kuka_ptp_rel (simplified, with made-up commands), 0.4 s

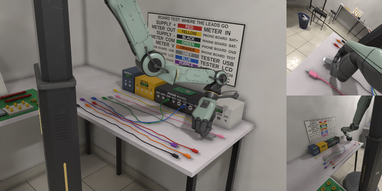R joints 2 19 61 -20 -110 149, 486 -102 17, 3 -3 -100, -88 -47 -1, 0, tips 22 44 129, 25 62 130, 8 53 84, -13 48 75. Torso joints 801. Base. Camera -195 -1003 643, 36 85 -38, 93 -38 3

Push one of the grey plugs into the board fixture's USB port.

PTP_REL {A1 -6.85, A2 -8.68, A3 19.32, A4 -7.92, A5 -1.91, A6 -12.96}
SET_thumb({thumb_x 0.6, thumb_y 3.0, thumb_z -1.8})
SET_index({index_x 0.3, index_y -2.5, index_z -1.3})
SET_middle({middle_x 0.1, middle_y 0.1, middle_z -4.2})
SET_ring({ring_x 0.0, ring_y 1.1, ring_z -3.0})
